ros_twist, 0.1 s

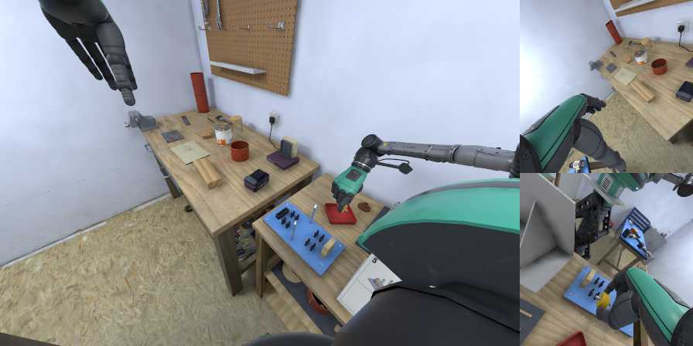R 277 -494 162, -4 6 -100, -17 98 7, 14, tips 16 28 124, 15 68 125, 7 45 63, -10 43 56, -22 42 51. L 498 -7 544, 0 0 -100, -100 0 0, 96, tips 15 12 123, 21 -106 124, 4 -106 125, -13 -107 122, -28 -104 102. Base. Head -30 38. Camera 79 -44 624, 67 -39 -62, -50 -87 0

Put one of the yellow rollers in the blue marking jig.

right_twist: {linear: {x: 0.194, y: 0.142, z: 0.032}, angular: {x: 0.12, y: 0.07, z: -0.03}}
right_gripper: {position: 0.000}
right_thumb: {thumb_x: 0.000, thumb_y: 0.000, thumb_z: 0.000}
right_index: {index_x: 0.000, index_y: 0.000, index_z: 0.000}
right_middle: {middle_x: 0.000, middle_y: 0.000, middle_z: 0.000}
right_ring: {ring_x: 0.000, ring_y: 0.000, ring_z: 0.000}
right_little: {little_x: 0.000, little_y: 0.000, little_z: 0.000}
left_twist: {linear: {x: 0.000, y: 0.000, z: 0.000}, angular: {x: 0.00, y: 0.00, z: 0.00}}
left_gripper: {position: 0.096}
left_thumb: {thumb_x: 0.000, thumb_y: 0.000, thumb_z: 0.000}
left_index: {index_x: 0.000, index_y: 0.000, index_z: 0.000}
left_middle: {middle_x: 0.000, middle_y: 0.000, middle_z: 0.000}
left_ring: {ring_x: 0.000, ring_y: 0.000, ring_z: 0.000}
left_little: {little_x: 0.000, little_y: 0.000, little_z: 0.000}
cmd_vel: {linear: {x: 0.000, y: 0.000}, angular: {z: 0.00}}
head: {pan: 0.00, tilt: 0.00}
